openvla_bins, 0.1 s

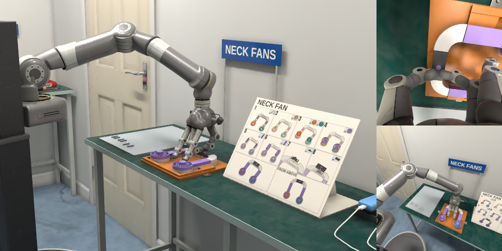R 54 101 1863, 1 97 24, -77 16 -62, 2, tips 0 -16 155, 30 110 169, 0 9 157, -30 110 169. Camera 1378, 1 -97 -24

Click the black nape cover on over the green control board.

128 119 126 128 128 128 13 128 128 128 128 129 128 128 128 128 128 128 128
